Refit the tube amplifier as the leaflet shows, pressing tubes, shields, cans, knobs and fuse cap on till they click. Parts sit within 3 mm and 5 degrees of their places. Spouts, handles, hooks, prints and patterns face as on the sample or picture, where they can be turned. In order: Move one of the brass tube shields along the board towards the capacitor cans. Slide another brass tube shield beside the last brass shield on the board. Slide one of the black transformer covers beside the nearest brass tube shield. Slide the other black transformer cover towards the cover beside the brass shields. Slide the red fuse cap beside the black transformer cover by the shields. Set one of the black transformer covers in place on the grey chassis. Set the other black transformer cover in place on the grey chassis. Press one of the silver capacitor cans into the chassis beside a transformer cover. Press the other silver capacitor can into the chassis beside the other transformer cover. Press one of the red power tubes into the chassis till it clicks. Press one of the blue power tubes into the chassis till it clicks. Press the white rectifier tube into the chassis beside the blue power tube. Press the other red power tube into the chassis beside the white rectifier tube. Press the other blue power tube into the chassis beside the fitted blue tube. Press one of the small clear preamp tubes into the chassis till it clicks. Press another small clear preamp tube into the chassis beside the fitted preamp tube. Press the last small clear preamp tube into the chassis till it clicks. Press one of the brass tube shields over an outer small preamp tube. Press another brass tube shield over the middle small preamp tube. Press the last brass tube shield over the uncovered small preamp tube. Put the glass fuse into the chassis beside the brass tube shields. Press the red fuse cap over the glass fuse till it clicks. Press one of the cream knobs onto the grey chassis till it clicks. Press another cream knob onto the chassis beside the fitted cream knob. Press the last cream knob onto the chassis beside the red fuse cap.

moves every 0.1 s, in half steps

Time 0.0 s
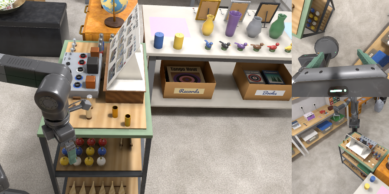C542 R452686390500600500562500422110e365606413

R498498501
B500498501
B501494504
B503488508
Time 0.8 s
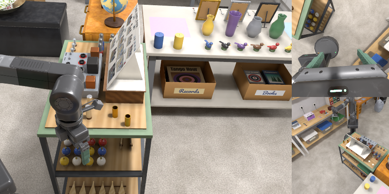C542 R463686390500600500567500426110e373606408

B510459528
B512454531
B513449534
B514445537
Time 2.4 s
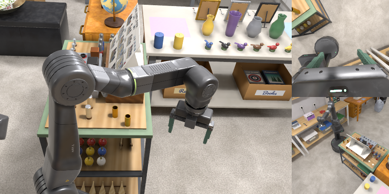C542 R552686410500600500594500467110e466606383

B518433546
B517436544
B516439542
B515442539
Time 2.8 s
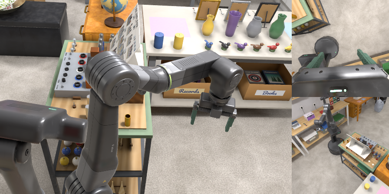C542 R575686425500600500598500481110e491606384

B514446537
B512451533
B511456530
B510461527
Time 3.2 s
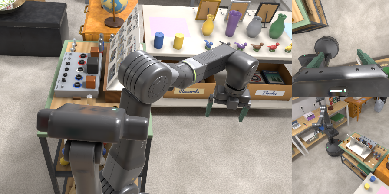C542 R589686436500600500600500490110e510606388

B508466523
B506472519
B505478515
B504484511
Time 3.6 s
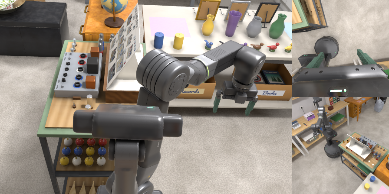C542 R595686442500600500600500495110e521606391

B503490507
hold
hold
hold
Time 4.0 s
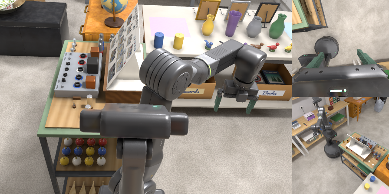C542 R597686444500600500600500497110e523606391

hold
hold
hold
hold
B500499501
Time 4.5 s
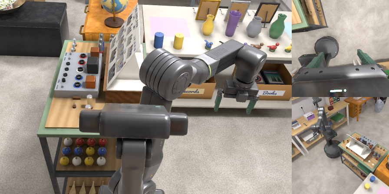C542 R597686444500600500600500496110e523606392

B502494505
B504487510
B505480516
B507473522
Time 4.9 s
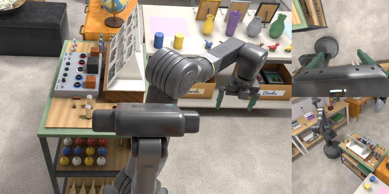C542 R599686447500600500600500499110e527606393

B509467527
B511461531
B513455536
B514450540
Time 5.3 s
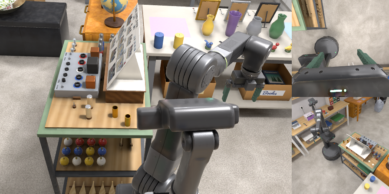C542 R608686461500600500600500510110e540606399

B516446544
B517442548
B519438551
B520435553
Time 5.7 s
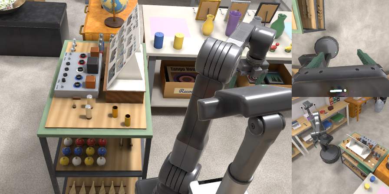C542 R618686482500600500597500524110e559606410

B521432555
B521431557
B521430557
B521429558
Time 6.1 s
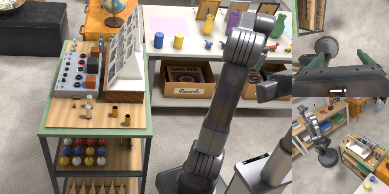C542 R626686508500600500592500540110e579606427

B522429558
B522430557
B521432555
B520435554
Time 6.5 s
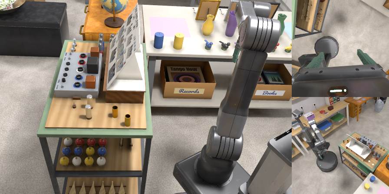C542 R629686536500600500584500555110e597606448

B519437552
B518440549
B516444545
B515449541
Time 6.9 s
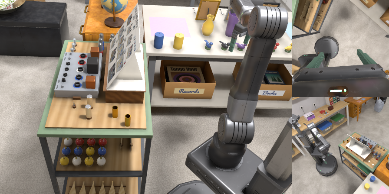C542 R628686556500600500576500565110e609606467

B513454538
B511460533
B509465528
B508471523
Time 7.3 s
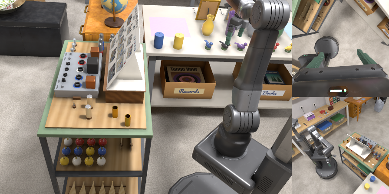C542 R625686573500600500569500573110e615606482

B506478518
B504485513
B502491507
hold
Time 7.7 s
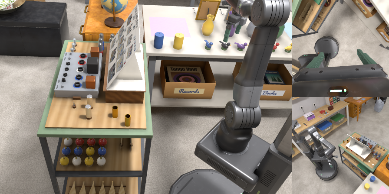C542 R624686578500600500566500575110e617606488

hold
hold
hold
hold
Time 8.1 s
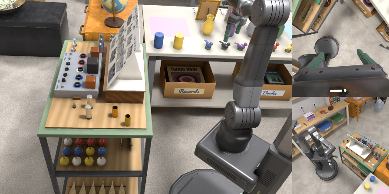C542 R624686578500600500566500575110e618606488

R491506495496504502500
R483512493490510502500
R472522491483516506500
R464530490477522509500
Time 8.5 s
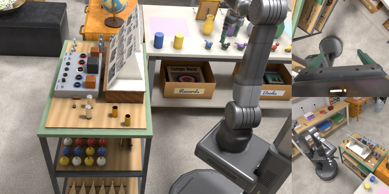C542 R620689577496600491572509568110e617607492

R459534489475524508500
R459534489475524508500
R458534487474526510500
R458534487474526510500
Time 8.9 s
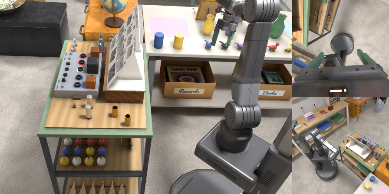C542 R611697575487596474583525550110e615610501

R457532489474526510500
R457532489476526509500
R457534489476526509500
R456532488473524508460
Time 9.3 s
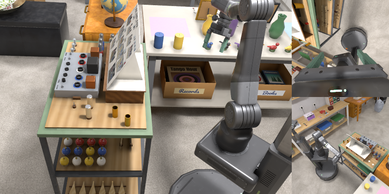C542 R602704573474588460588538528110e614614510

R457532489473524508460
R457532489474526510460
R457530489476526509500
R456530492476526509460
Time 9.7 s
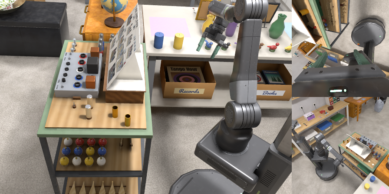C542 R594711572462578451588546506087e613618519

R456530492476526509460
R456532492474526510474
R458530491474526510500
R456530492474526510500
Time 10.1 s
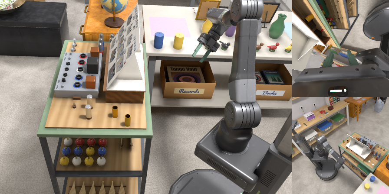C542 R584718570445563445583551477044e612623527

R456530492476524509500
R456530492476524509500
R457530494476526509500
R458530496473526508500
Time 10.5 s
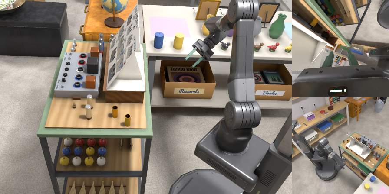C542 R574725569431549446573550453044e612628534

R458530496473526508500
R458530496476526509500
R458530496476526509500
R460530495476526509500
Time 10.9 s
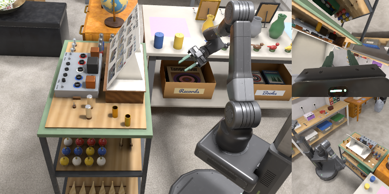C542 R565732569419534452559543431044e611634541

R459530497476526509500
R459530497473526508500
R459530497473526508500
R460530499476526509500
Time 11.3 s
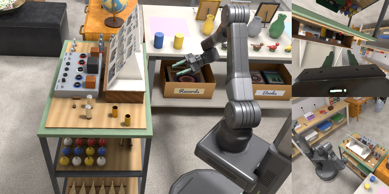C542 R556739569409520463541531414044e610641547

R462532498476526509500
R462532498476526509500
R462530498475526508500
R462530498475524508500
